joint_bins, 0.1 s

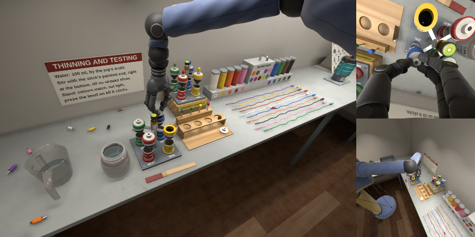R joints 102 47 -116 94 -72 6 47, 806 -380 195, 1 -1 -100, 2 100 -1, 9, tips 0 -17 177, 15 14 177, -15 14 178. Torso joints 831. Base. Camera 280 45 695, 53 -57 -63, -69 -72 7

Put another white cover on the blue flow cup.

130 121 121 119 125 141 125 0 128 128 128 128 128 128 128 128 128 129 128 128 128
